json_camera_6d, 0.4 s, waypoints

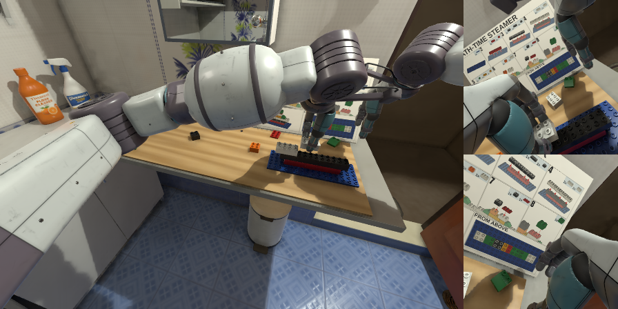R 425 -89 584, 0 79 61, 48 -54 70, 58, tips 21 19 153, 34 97 154, 9 97 155. L 225 -41 519, 3 76 65, -27 63 -73, 25, tips 21 -34 153, 33 -79 154, 9 -80 154. Base. Head 11 38. Camera 390, 0 -79 -61
{"right": {"position": [0.425, -0.089, 0.584], "rotation": [-0.879, -0.294, 0.376, 0.477, -0.537, 0.695], "gripper": 0.058, "thumb": [0.021, 0.019, 0.153], "index": [0.034, 0.097, 0.154], "middle": [0.009, 0.097, 0.155]}, "left": {"position": [0.225, -0.041, 0.519], "rotation": [0.961, 0.153, -0.231, -0.275, 0.630, -0.726], "gripper": 0.025, "thumb": [0.021, -0.034, 0.153], "index": [0.033, -0.079, 0.154], "middle": [0.009, -0.080, 0.154]}, "base": [0.000, 0.000, 0.000], "head": [0.198, 0.660]}

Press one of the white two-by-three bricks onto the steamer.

{"right": {"position": [0.424, -0.089, 0.585], "rotation": [-0.879, -0.293, 0.377, 0.478, -0.539, 0.694], "gripper": 0.058, "thumb": [0.021, 0.018, 0.153], "index": [0.034, 0.097, 0.154], "middle": [0.009, 0.097, 0.154]}, "left": {"position": [0.225, -0.041, 0.519], "rotation": [0.961, 0.149, -0.235, -0.275, 0.634, -0.723], "gripper": 0.011, "thumb": [0.026, -0.068, 0.140], "index": [0.031, -0.061, 0.148], "middle": [0.008, -0.064, 0.147]}, "base": [0.000, 0.000, 0.000], "head": [0.198, 0.660]}
